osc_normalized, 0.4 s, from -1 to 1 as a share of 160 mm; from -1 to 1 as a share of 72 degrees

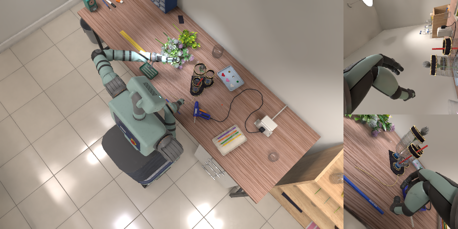R 337 1 96, 6 2 -100, 100 5 6, 12, tips 14 22 90, 15 57 91, 5 37 62. L 493 239 240, 87 -33 -37, 0 75 -66, 51, tips 13 -8 105, 18 -70 106, 3 -71 106. Base. Camera -132 -426 1753, 22 24 -95, 75 -66 1

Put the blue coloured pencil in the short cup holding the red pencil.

[-0.068, -0.017, -0.328, -0.004, 0.031, -0.036, 0.70, 0.000, 0.000, 0.000, 0.000, 0.000, 0.000, 0.000, 0.000, 0.000, 0.003, -0.003, -0.001, 0.000, 0.000, 0.000, -0.26, 0.000, 0.000, 0.000, 0.000, 0.000, 0.000, 0.000, 0.000, 0.000, 0.000, 0.000, 0.000]
